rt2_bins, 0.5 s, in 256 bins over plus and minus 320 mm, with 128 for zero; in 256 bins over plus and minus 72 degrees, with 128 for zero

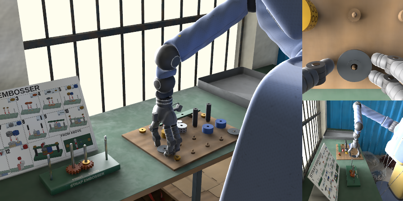R 618 -95 851, 0 0 -100, -99 10 0, 56, tips 0 -41 177, 15 39 178, -15 38 178. Camera -291 751 1581, 70 -60 -40, -65 -76 0

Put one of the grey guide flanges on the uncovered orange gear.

0 128 128 128 128 128 128 197 128 130 128 128 127 128 128 126 128
